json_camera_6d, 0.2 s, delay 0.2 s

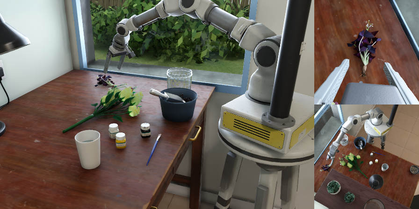R -218 -175 1492, -32 66 68, 72 -30 62, 72. Camera 567, -1 -91 -42
{"arm": {"position": [-0.218, -0.175, 1.492], "rotation": [-0.613, -0.694, 0.377, 0.722, -0.299, 0.624], "gripper": 0.072}}

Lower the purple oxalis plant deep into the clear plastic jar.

{"arm": {"position": [-0.237, -0.130, 1.535], "rotation": [-0.614, -0.692, 0.380, 0.723, -0.299, 0.623], "gripper": 0.072}}
